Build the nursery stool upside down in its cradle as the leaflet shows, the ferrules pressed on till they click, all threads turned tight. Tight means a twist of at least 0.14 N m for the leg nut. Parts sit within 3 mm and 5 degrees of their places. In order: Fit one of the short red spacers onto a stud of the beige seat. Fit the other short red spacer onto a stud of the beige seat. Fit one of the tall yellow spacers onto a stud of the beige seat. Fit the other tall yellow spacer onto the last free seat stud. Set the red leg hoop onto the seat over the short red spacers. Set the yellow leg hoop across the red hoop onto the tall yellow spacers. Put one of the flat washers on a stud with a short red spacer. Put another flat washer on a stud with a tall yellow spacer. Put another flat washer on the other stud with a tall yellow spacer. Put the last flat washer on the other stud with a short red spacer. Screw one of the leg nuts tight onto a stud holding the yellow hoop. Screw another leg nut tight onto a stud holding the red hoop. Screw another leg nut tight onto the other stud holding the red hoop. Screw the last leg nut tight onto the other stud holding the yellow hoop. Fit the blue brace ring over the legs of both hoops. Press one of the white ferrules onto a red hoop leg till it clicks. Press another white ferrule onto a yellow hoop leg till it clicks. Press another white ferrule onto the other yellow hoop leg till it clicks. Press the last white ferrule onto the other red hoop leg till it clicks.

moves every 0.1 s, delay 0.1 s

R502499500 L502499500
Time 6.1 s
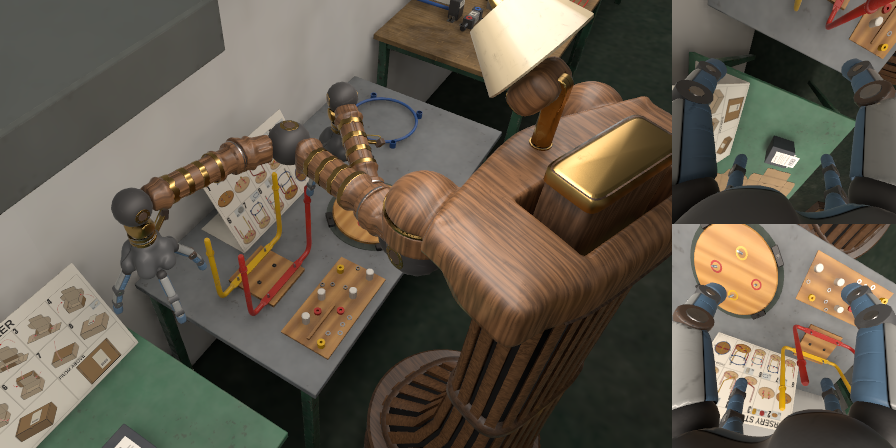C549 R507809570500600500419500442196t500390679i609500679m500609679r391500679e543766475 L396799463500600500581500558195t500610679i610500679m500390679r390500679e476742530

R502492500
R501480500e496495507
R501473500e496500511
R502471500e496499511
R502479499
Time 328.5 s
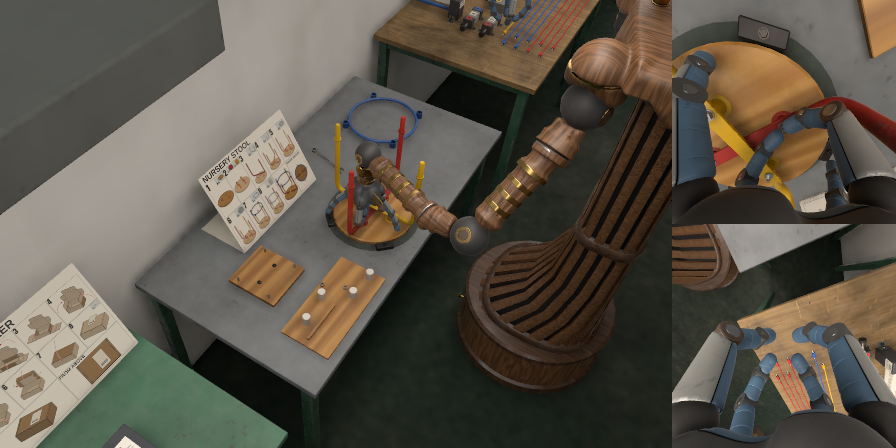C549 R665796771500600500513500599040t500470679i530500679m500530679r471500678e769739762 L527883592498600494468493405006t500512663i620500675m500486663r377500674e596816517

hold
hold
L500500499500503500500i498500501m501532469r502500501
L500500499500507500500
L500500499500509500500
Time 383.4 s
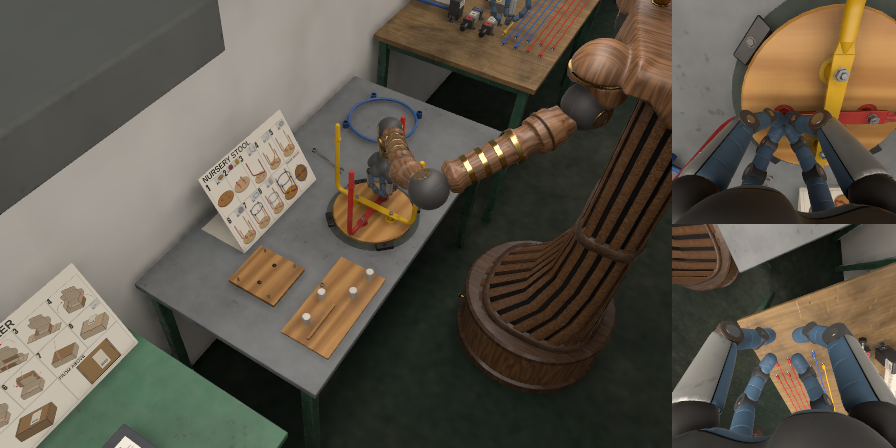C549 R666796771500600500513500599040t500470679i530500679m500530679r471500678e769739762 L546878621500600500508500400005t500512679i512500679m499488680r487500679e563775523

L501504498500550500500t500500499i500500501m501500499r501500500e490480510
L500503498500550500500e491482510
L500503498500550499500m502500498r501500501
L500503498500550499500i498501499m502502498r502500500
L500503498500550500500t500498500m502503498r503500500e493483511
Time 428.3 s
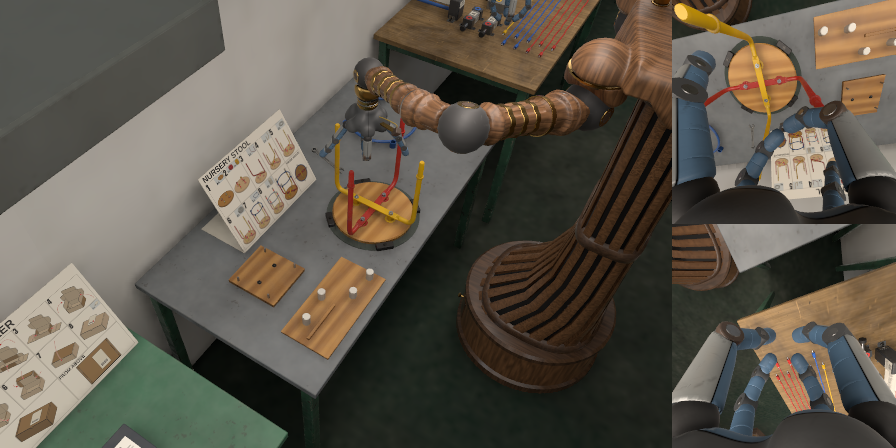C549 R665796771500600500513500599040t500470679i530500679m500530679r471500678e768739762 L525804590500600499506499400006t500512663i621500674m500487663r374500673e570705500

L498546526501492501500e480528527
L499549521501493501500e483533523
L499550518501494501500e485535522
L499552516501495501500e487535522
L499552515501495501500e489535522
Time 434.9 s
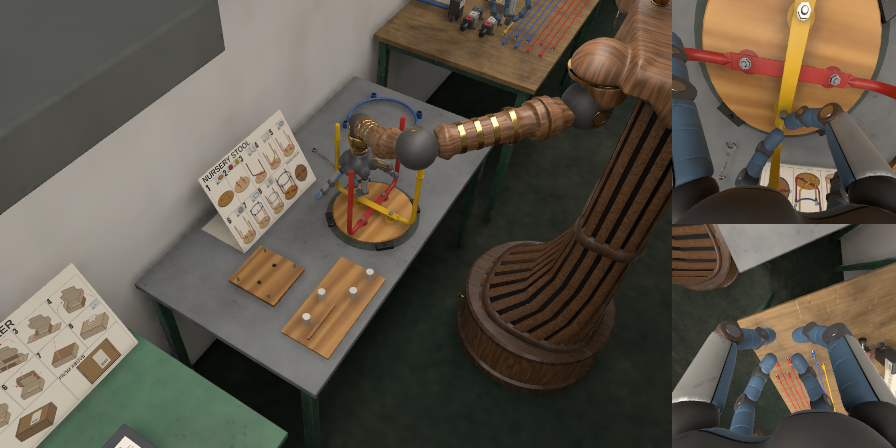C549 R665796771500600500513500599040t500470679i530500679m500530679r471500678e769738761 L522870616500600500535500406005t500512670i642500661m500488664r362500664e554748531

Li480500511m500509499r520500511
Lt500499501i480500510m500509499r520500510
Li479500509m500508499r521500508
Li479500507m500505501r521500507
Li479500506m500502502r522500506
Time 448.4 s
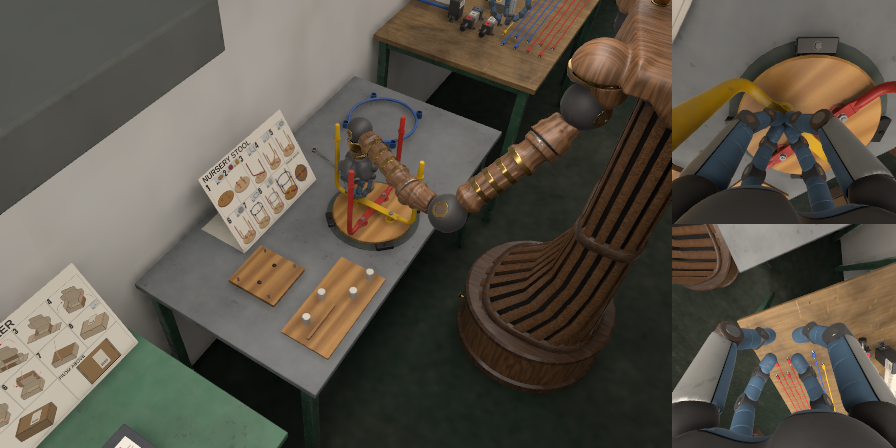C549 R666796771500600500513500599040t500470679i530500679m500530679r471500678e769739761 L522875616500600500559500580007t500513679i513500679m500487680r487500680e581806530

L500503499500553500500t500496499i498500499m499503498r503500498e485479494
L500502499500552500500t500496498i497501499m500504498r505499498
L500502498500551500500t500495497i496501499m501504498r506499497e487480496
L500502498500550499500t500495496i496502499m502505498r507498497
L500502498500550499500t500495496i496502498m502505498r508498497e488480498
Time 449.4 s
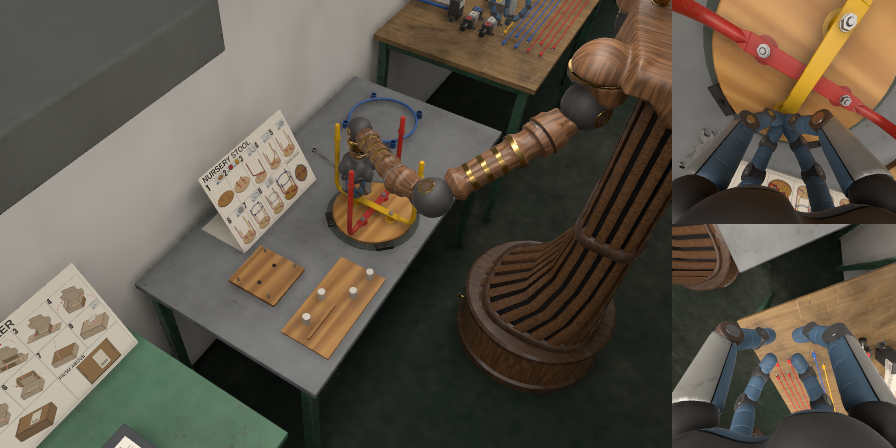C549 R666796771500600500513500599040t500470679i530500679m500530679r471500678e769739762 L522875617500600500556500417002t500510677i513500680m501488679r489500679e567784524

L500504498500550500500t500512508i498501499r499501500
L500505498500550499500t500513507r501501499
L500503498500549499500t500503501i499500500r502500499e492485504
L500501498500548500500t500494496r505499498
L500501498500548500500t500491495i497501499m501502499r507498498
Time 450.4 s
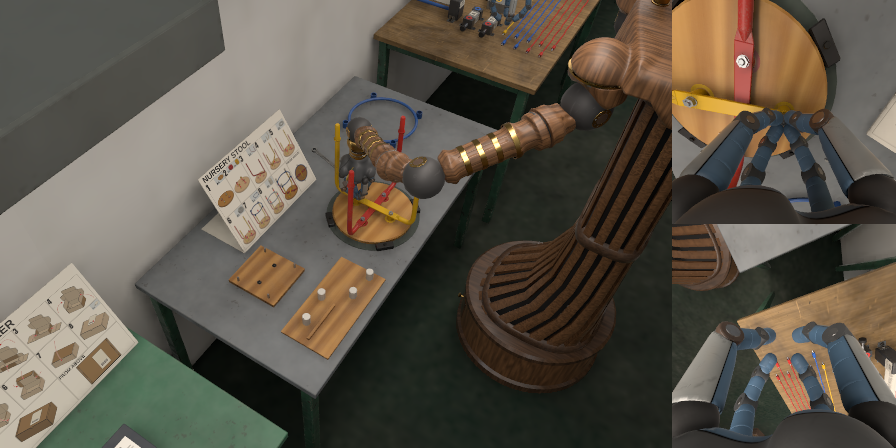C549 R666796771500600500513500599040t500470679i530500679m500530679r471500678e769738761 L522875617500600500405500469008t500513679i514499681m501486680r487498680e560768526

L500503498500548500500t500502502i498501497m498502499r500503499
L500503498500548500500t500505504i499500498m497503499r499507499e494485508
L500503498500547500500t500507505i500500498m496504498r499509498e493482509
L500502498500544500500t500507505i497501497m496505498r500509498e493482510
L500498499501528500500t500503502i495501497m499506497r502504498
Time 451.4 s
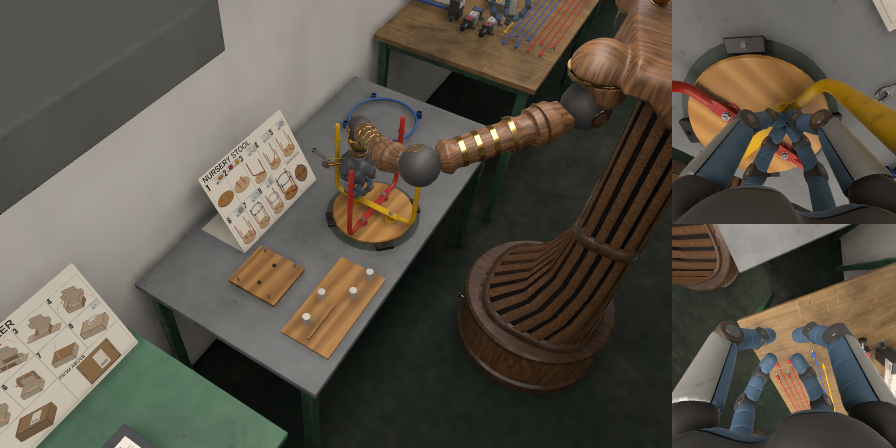C549 R665796771500600500513500599040t500470679i530500679m500530679r471500678e769739761 L522874617500600500414500551006t500515681i511501677m498489678r488503678e557761528

L501500499500453500500e503511500
L500499499500453500500
L500499500500453500500e503511501
L501500499500454500500
L501500499500455500500
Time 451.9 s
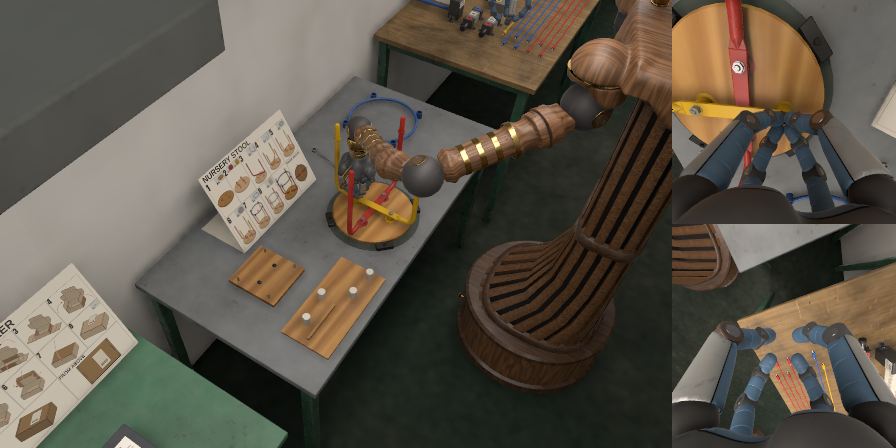C549 R665796771500600500513500599040t500470679i530500679m500530679r471500678e769739761 L522874616501600500407501463007t500513680i512500679m500487679r487500679e560767526

L501500499500469500500e503508501
hold
hold
hold
L500500499500500500500
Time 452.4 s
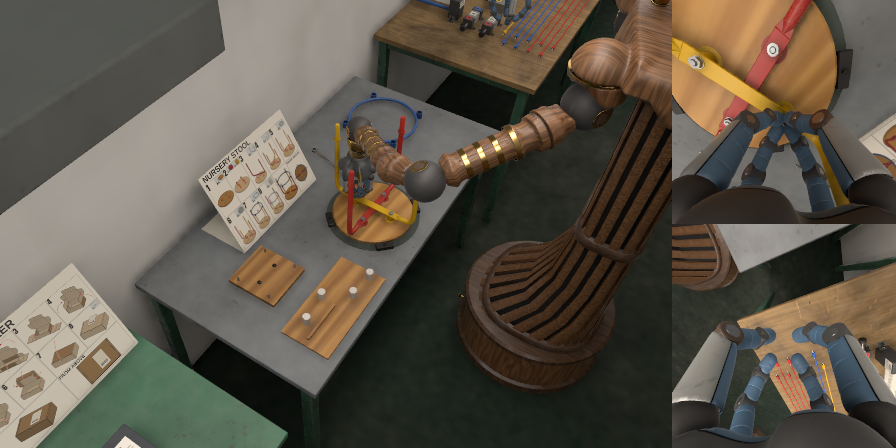C549 R665796771500600500513500599040t500470679i530500679m500530679r471500678e769738761 L522874616501600500432501426007t500513680i512500679m500487679r487500679e561771525

hold
L501499499500493500500
L501499500500474500500
L501500500500459500500
L501500499500453500500e505513501
L500499499500451500500
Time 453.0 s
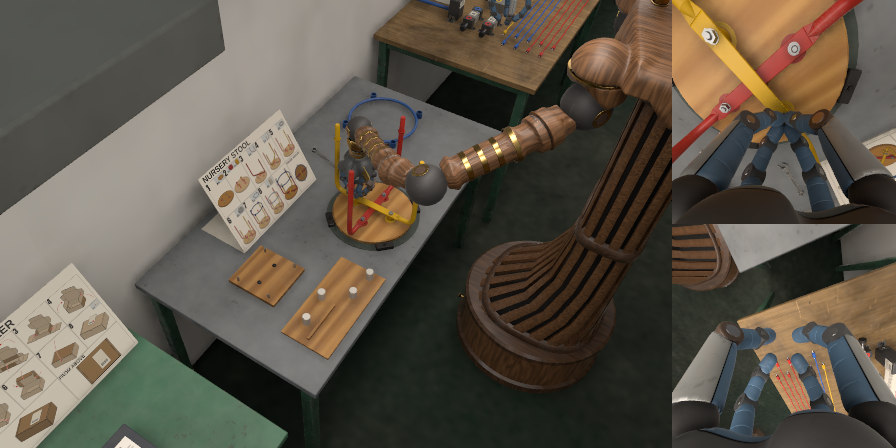C549 R665796771500600500513500599040t500470679i530500679m500530679r471500678e769738761 L522874616501600500463500407007t500513680i512500679m500487679r487500679e563774524

L500499499500451501500
L501500499500451500500e507516501
L501500499500451500500
L500500499500452500500
L500500499500452500500e507517505
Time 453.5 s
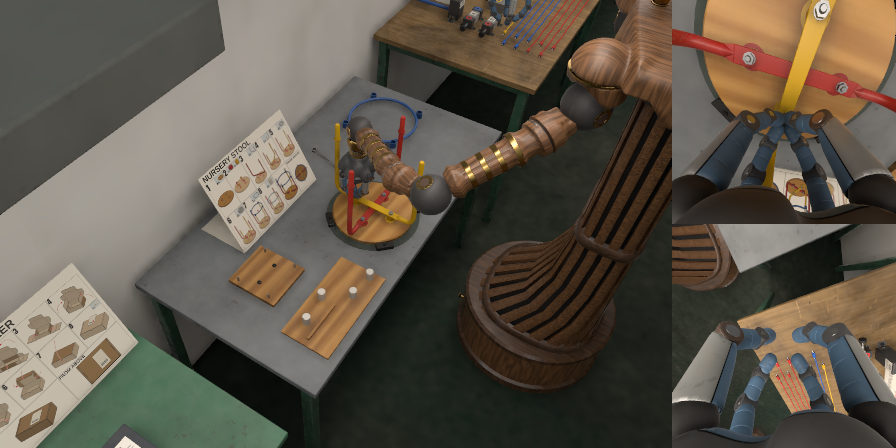C549 R665796771500600500513500599040t500470679i530500679m500530679r471500678e769738761 L522874616500600501554500416007t500513680i512500679m500487679r487500679e567783524

L501499499499451500500
L501499500500451500500
L501500500500451500500e509518506
L501500499500451500500
L500499499500451501500e510518507
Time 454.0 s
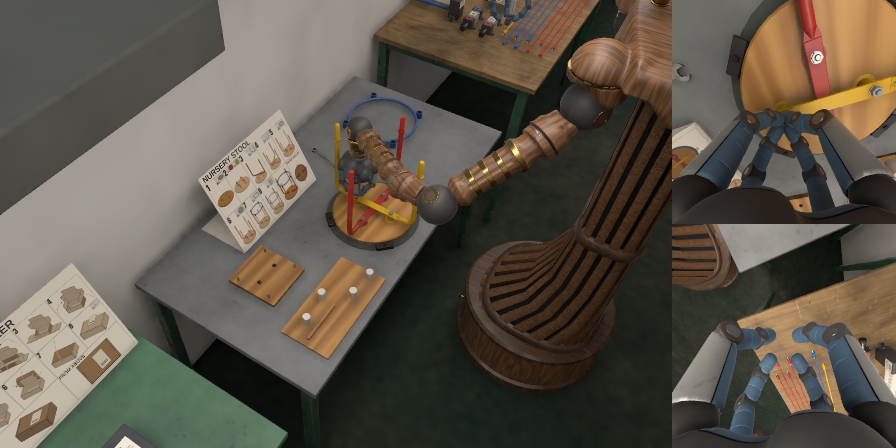C549 R665796771500600500513500599040t500470679i530500679m500530679r471500678e769739761 L522874617501600500600500495007t500513680i512500679m500487679r487500679e572793525

L500500499500450501500
L501500499499449500500e512519511
L501500499499450500500
L501503499500467501500
L501507499
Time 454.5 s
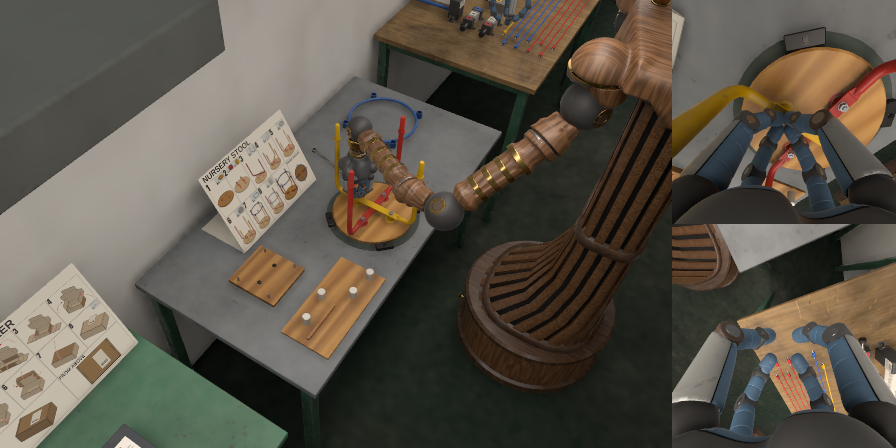C549 R665796771500600500513500599040t500470679i530500679m500530679r471500678e769738761 L522874616500600500561500579007t500513680i512500679m500487679r487500679e579804529

L500505499500516500500e493492499
L501503499500539500500t500498499m500501499e485482495
L500503499500550500500t500497499i499501499m500503499r501500500
L500503499500553500500t500496498m501504498r502500500e486479495
L500502499500552500500i499502499m501505498
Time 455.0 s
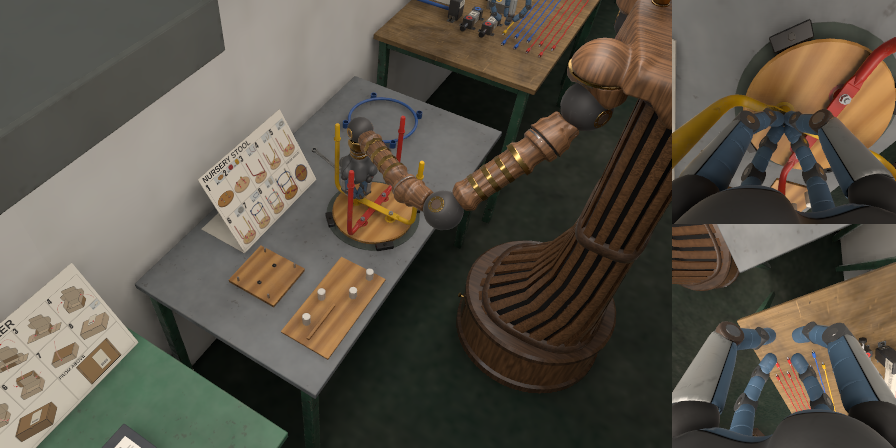C549 R666796771500600500513500599040t500470679i530500679m500530679r471500678e769739762 L522875617500600500585500552007t500513679i513499679m499486679r487500679e577800527

L500503498500551500500t500495497m502506497r503499499e487480497
L500503499501550499500t500495497i498502499m502506497r504498498
L500503499500550499500e489481499
L500503499500550500500
L500503499500550500500e489481501
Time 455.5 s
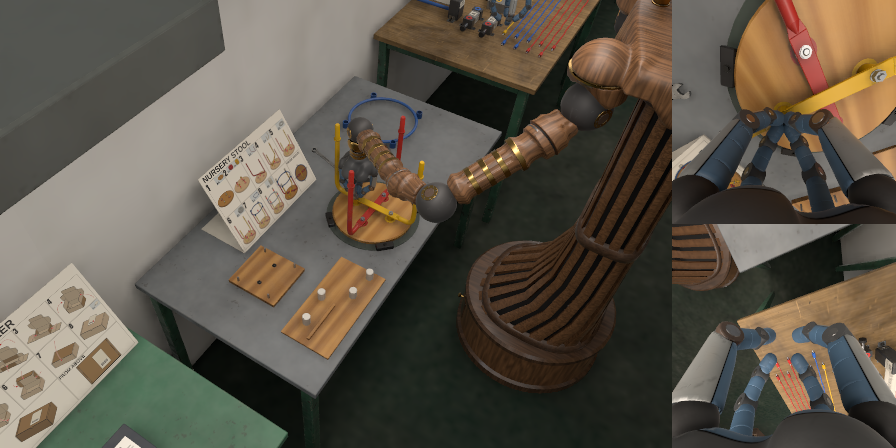C549 R666796771500600500513500599040t500470679i530500679m500530679r471500678e769739762 L522875616500600500591500459005t500512679i513501679m501488679r488500679e570789525

L500503499500550499500t500500501i499499500m499500500r499500500
L500503499500550499500i498498500m498500500
L500503499501550499500i497497500m497500500e492484502
L501503499501550500500t500497499i496498499m497501500
L500503499500550500500t500495497i496499498r502499499e492484504
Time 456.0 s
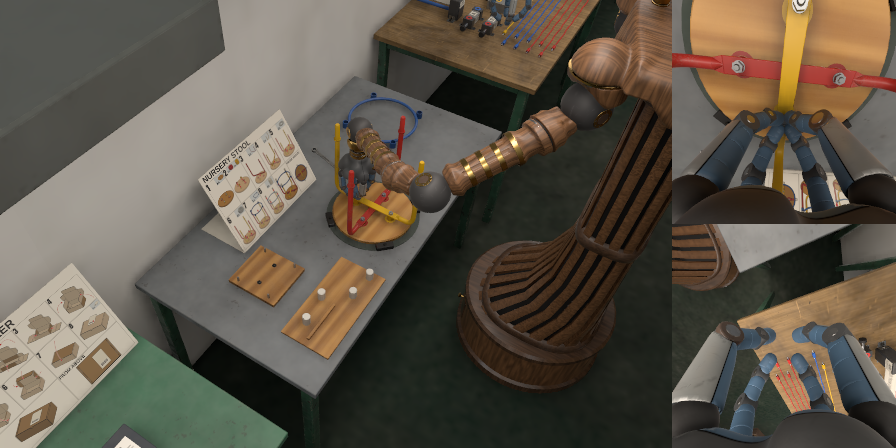C549 R666796771500600500513500599040t500470679i530500679m500530679r471500678e769738762 L522875617500600500520500402008t500514680i513499680m499487679r487500679e565779525

L500502499500550500500t500494495i495502497m501503499r503498498
L500502499500549500500
L500502499500548500500e493487506
L500503498500548500500
L500502498501548500500e494488505
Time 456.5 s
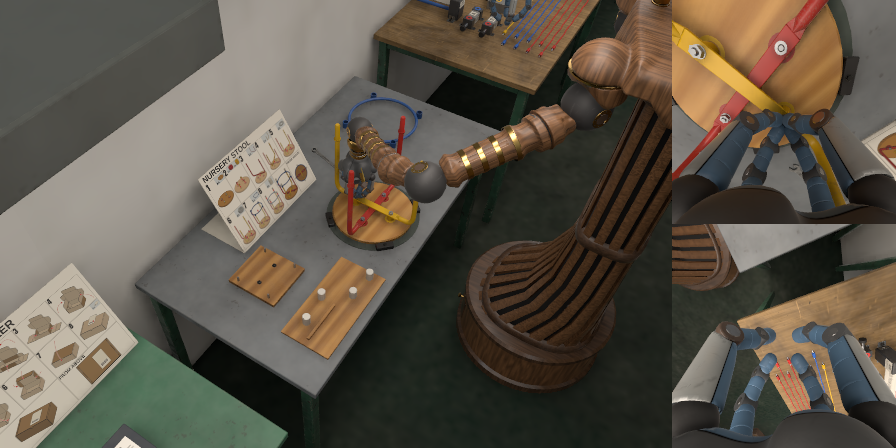C549 R665796771500600500513500599040t500470679i530500679m500530679r471500678e769739762 L522875617500600500434500425004t500510677i513497679m498487679r487500679e561771526

L500502498501548499500
L500503499500548500500
L500502499500548500500e495490507
L500502499500548500500e494484507
L500503499500547500500e493483510
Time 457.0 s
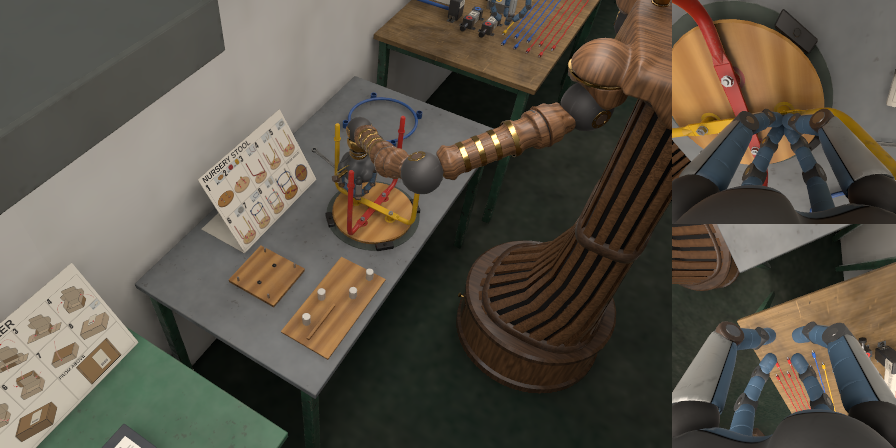C549 R666796771500600500513500599040t500470679i530500679m500530679r471500678e769739762 L522875617500600499400500507003t500510676i513497679m498487680r487499679e558764527

L500502499500547500500
L500501499501543500500
L500499498501526500500e498494503
L500496498500505500500t500503503i500503500m502501499r501501500e500500500
L501496499500480500500t500504504i500505500m503502499e508524493
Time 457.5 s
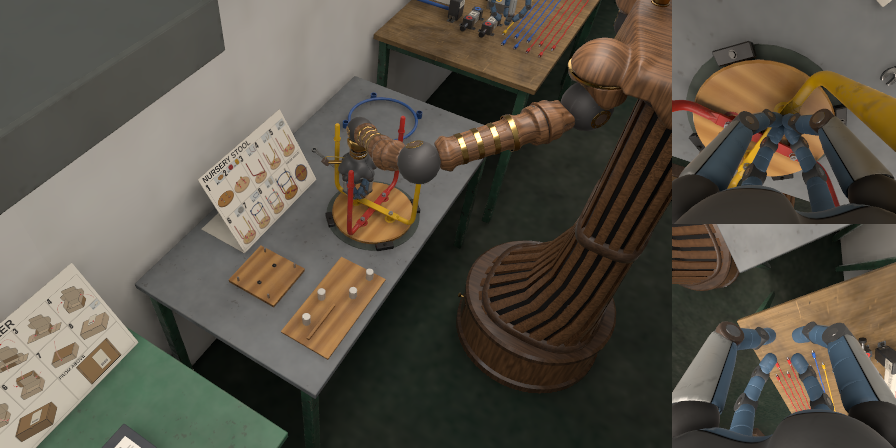C549 R665796771500600500513500599040t500470679i530500679m500530679r471500678e769738761 L522875616500600499432500573003t500510676i512498679m498487680r487499679e556758529

L501498499500461500500t500502502i500503500m502501499e511532491
L501499498500454500500i499500499
L500500499500453500500m499500500r501500500
L500500500500453500500e504512501
L501500499500453500500
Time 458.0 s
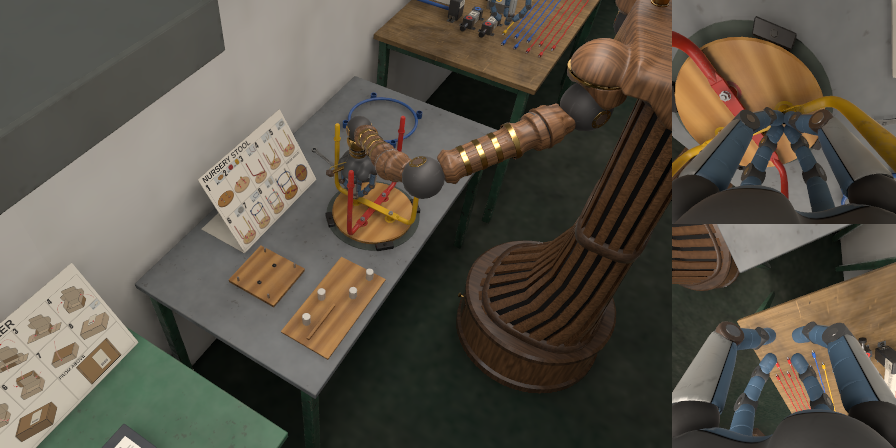C549 R665796771500600500513500599040t500470679i530500679m500530679r471500678e769739761 L522874616501600500401501515006t500513679i513500679m500487679r487500679e560769526

L500499499500453501500i499500500
L501500499500453500500e505513501
L501500499500452500500
L500500499500451500500
L501500499500451500500e506516502
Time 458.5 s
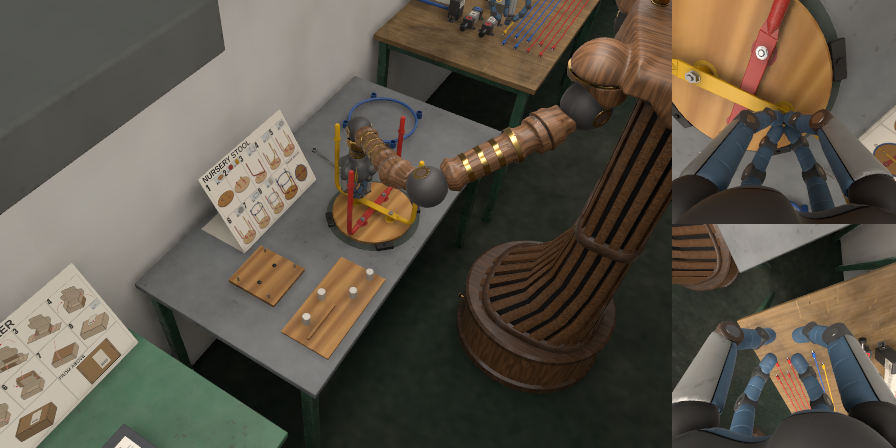C549 R665796771500600500513500599040t500470679i530500679m500530679r471500678e769738761 L522874616500600500435501424007t500513679i513500680m500487679r487500679e564778524

L501499499500451500500
L500499499500452500500
L500500499499452500500e507517505
L501500500499451500500
L501500500500451500500e508517505
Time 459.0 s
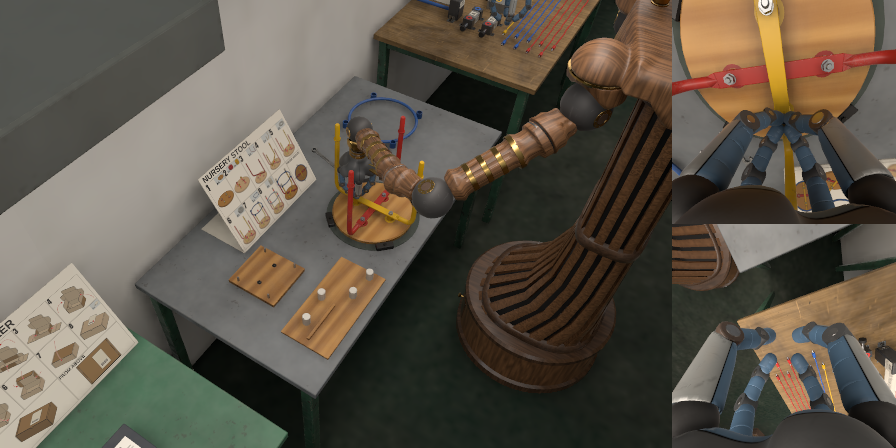C549 R665796771500600500513500599040t500470679i530500679m500530679r471500678e769739761 L522874616500600500515500401007t500513679i513500680m500487679r487500679e568785524

L501500499500451500500
L500499499500451500500
L500500499500452501500e510518507
L501500499500452501500
L501499499500450500500e511519509
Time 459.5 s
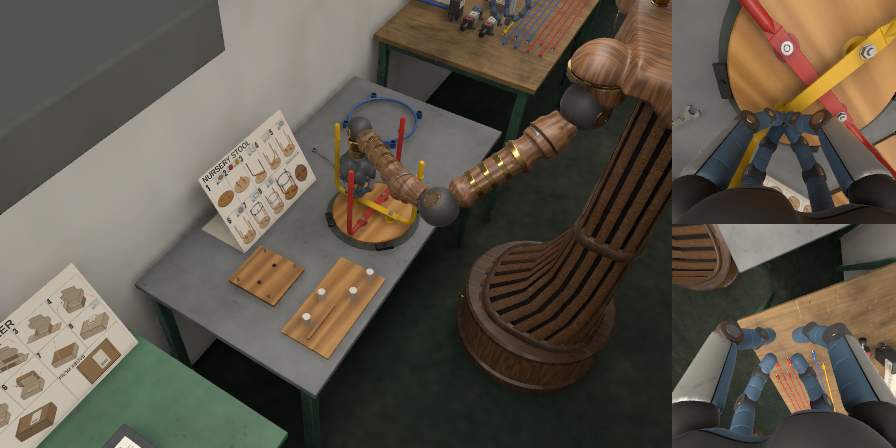C549 R665796771500600500513500599040t500470679i530500679m500530679r471500678e769738761 L522874616500600500589500454007t500513679i513500680m500487679r487500679e574796526

L501500499500449500500
L500500499499449500500e511519512
L501500500499449500500
L501500500500449501500e512518513
L501500499500450501500
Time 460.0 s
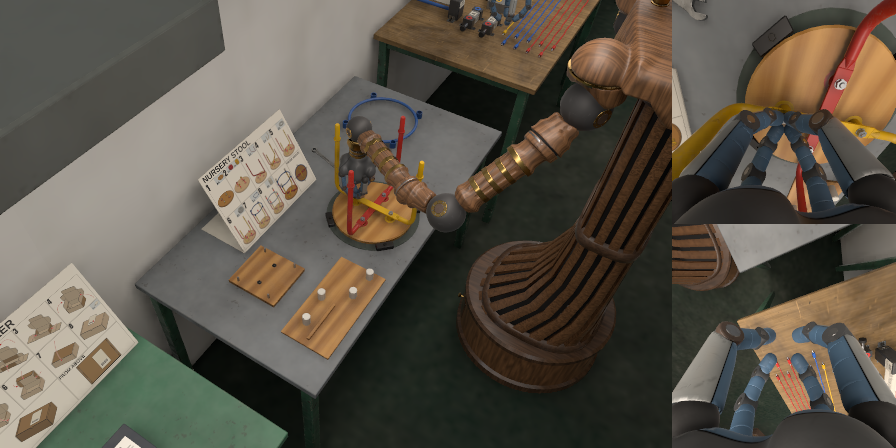C549 R665796771500600500513500599040t500470679i530500679m500530679r471500678e769739761 L522874616501600500587500549007t500513679i513500680m500487679r487500679e581807530

L500502499500465501500e507510509
L501506499
L500505499500513500500e492490496
L500503499500537500500m500502499r502500499e485482492
L500503498500536500500t500498499i498500498m501503499r503500499
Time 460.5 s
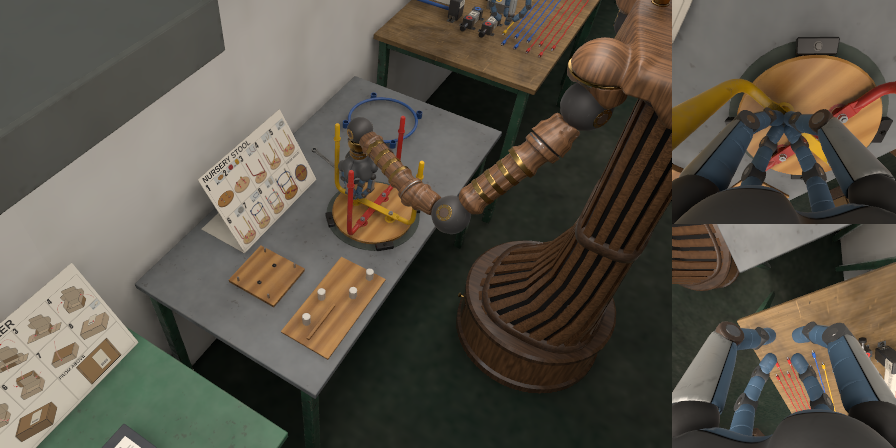C549 R666796771500600500513500599040t500470679i530500679m500530679r471500678e769738761 L522875617500600500559500580007t500513679i513500680m500486679r487500679e584810532

L500503498500517500500i497500498m502504498r504500498
Lt500497498i496500497m502505498r504499498
Lt500496498i495499497m502505498
L500503499500501500500t500495498i494499497m503505498r505498498
L500503499500515500500
